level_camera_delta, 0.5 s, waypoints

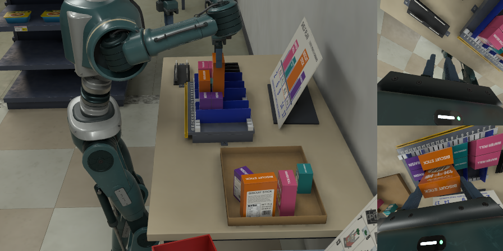R 86 704 1639, 0 100 0, -1 0 100, 89. L -96 695 1937, 0 100 0, 37 0 -93, 24. Base. Camera 1797, -1 51 86, 100 3 0

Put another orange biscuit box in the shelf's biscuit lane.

R496521499501500499497 L500500500500500500500 B500500500
